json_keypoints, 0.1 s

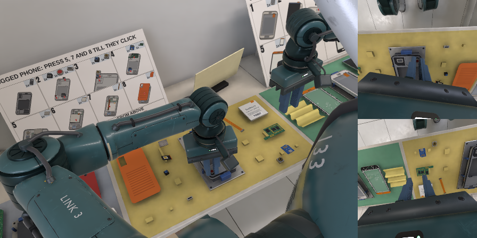R 381 -212 931, 0 0 -100, 0 100 0, 26. L 363 37 863, 0 0 -100, 32 95 0, 9. Base. Camera 39 223 1422, 66 -26 -70, -47 -87 -13
{"right": {"points": [381.4, -212.3, 1050.9, 381.0, -235.1, 930.9, 381.0, -189.0, 931.0]}, "left": {"points": [363.1, 37.0, 982.8, 367.9, 50.8, 862.8, 358.5, 23.2, 862.8]}, "base": [0.0, 0.0, 0.000]}

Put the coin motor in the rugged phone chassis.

{"right": {"points": [381.2, -212.2, 1050.9, 381.0, -235.1, 930.9, 381.0, -189.0, 930.9]}, "left": {"points": [363.9, 36.8, 982.7, 368.8, 50.5, 862.8, 359.5, 23.2, 862.7]}, "base": [-0.1, -0.1, 0.000]}
